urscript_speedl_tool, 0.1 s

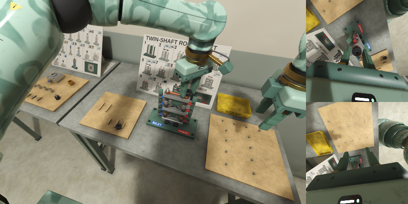R 306 297 224, 0 100 0, -35 0 -94, 50. L 122 310 346, -1 100 -1, -88 -1 -48, 34. Base. Camera 522, 0 72 69, 100 0 0

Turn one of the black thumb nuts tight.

speedl(in_tool([0.000, 0.000, 0.000, 0.00, 0.00, 0.00]), a=5) # right
rq_move(139) # right
speedl(in_tool([0.000, 0.000, 0.000, 0.00, 0.00, 2.01]), a=5) # left
rq_move(215) # left
set_base([0.000, 0.000, 0.00])
